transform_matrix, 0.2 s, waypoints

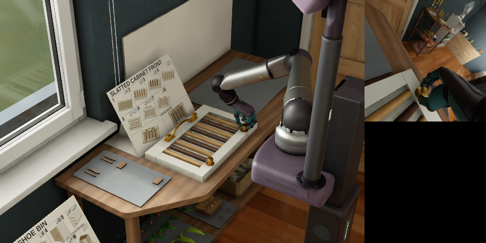R 421 -322 57, -1 0 -100, -88 -48 1, 19, tips 16 29 124, 24 63 126, 6 64 126, -10 43 56, -22 42 51. Base. Camera -481 1453 1382, 47 -69 -55, -83 -56 -1
matrix: 0.480 -0.877 -0.007 0.421 -0.877 -0.480 -0.003 -0.322 -0.001 0.008 -1.000 0.057; gripper: 0.019; thumb: 0.016 0.029 0.124; index: 0.024 0.063 0.126; middle: 0.006 0.064 0.126; ring: -0.010 0.043 0.056; little: -0.022 0.042 0.051
base: 0.000 0.000 0.000

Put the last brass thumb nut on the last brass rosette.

matrix: 0.495 -0.869 -0.001 0.420 -0.869 -0.495 0.003 -0.321 -0.003 -0.001 -1.000 0.059; gripper: 0.027; thumb: 0.016 0.024 0.124; index: 0.024 0.068 0.126; middle: 0.006 0.069 0.126; ring: -0.010 0.042 0.056
